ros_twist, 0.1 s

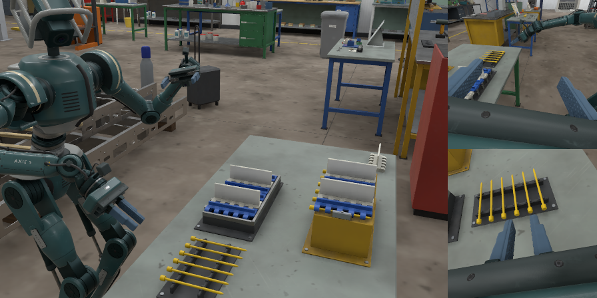R 571 -409 134, 83 1 -56, 0 -100 -1, 23. L 374 248 319, 18 -98 -11, -96 -16 -22, 110. Base. Camera 1088 -1216 709, -31 87 -37, 94 35 2

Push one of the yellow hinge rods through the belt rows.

right_twist: {linear: {x: 0.067, y: 0.219, z: -0.014}, angular: {x: 0.03, y: -0.06, z: -0.08}}
right_gripper: {position: 0.023}
left_twist: {linear: {x: 0.000, y: 0.000, z: 0.000}, angular: {x: 0.00, y: 0.00, z: 0.00}}
left_gripper: {position: 0.110}
cmd_vel: {linear: {x: 0.000, y: 0.000}, angular: {z: 0.00}}
